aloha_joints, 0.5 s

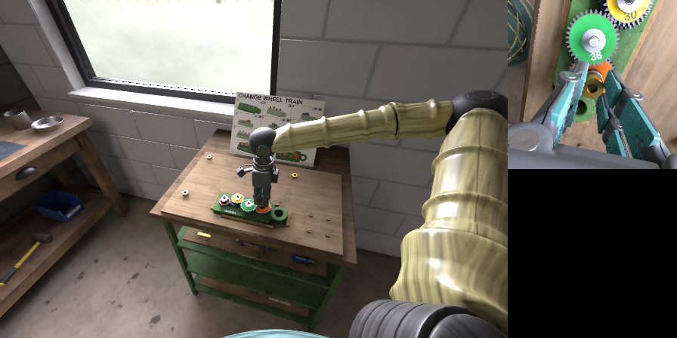R joints 116 68 55 126 91 76 8, 580 -333 93, 0 0 -100, 74 -68 0, 22. Torso joints 676. Base. Head -29 40. Camera 124 -43 675, 67 -38 -64, -49 -87 0
[2.024, 1.180, 0.955, 2.194, 1.593, 1.320, 0.133, 0.20, 0.676, 0.000, 0.000, 0.000, -0.513, 0.695]

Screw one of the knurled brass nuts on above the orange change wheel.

[2.017, 1.181, 0.959, 2.194, 1.592, 1.320, 1.167, 0.00, 0.676, 0.000, 0.000, 0.000, -0.512, 0.694]
